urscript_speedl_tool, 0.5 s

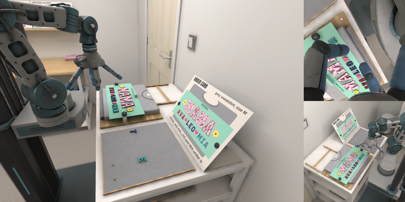R -264 310 702, 0 100 0, -52 0 85, 36, tips 0 -27 158, 124 0 138, 0 28 157, -124 0 138. Base. Camera 507, 1 49 87, 100 -2 0

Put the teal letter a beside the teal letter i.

halt
